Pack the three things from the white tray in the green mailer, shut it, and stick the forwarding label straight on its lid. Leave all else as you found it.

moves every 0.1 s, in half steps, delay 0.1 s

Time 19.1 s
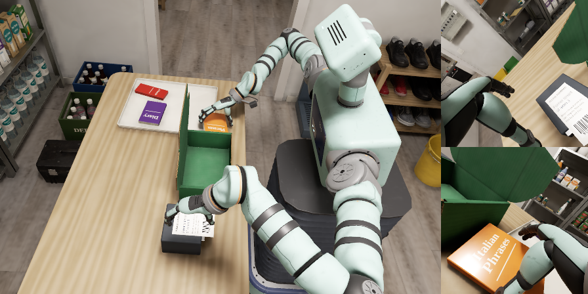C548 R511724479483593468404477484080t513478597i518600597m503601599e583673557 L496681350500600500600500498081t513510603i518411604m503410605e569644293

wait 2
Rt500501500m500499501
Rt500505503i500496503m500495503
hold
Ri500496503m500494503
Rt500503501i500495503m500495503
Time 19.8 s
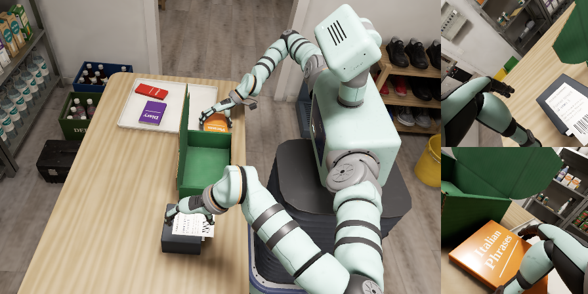C548 R511725479483593468404477484080t513481599i518598599m503597601e583675556 L496681350500600500600500498081t513510603i518411604m503410605e569644293

Ri500495503m500495503
Ri500494503m500496502
Rt500501501i500494503m500495502
Rt500502502i500496502m500495501
Rt500498499i501500500
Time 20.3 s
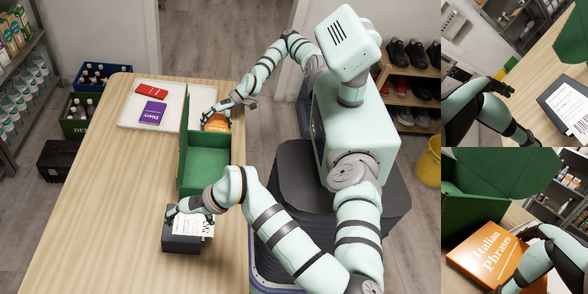C548 R511725479483593468404477484080t513484600i518592603m503591604e583675556 L496681350500600500600500498081t513510603i518411604m503410605e569644293

Rt500504501i500498501m500501500
Rt500518504i500489503m500496501
Rt500531505i499481504m500492501
Rt500536504i499476504m500487501
Rt500533503i499475504
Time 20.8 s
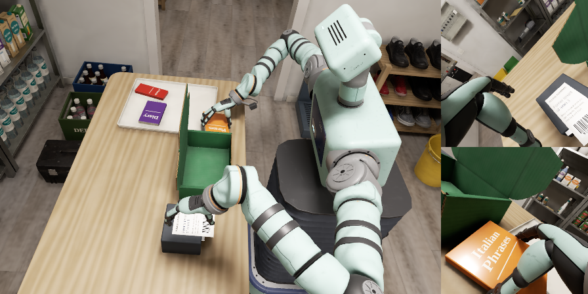C548 R512725479483593468404477484080t513487602i518590604m503590605e584675556 L496681350500600500600500498081t513510603i518411604m503410605e569644293

R498484504500502498500t500533503m500486501
R496464508498504496500
R484442512498510488500
R469426517497516480500t500534503i499481503m501479501
R464422505495520476500
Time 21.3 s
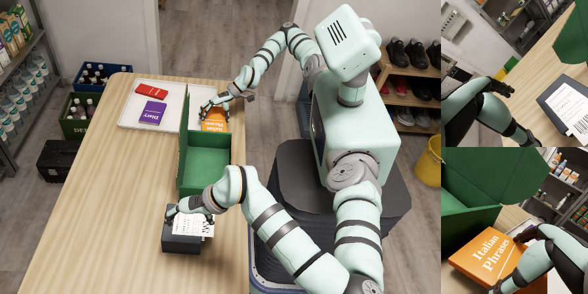C548 R508714481489594468401486491080t513490603i518583606m503591605e579664557 L496681350500600500600500498081t513510603i518411604m503410605e569644293

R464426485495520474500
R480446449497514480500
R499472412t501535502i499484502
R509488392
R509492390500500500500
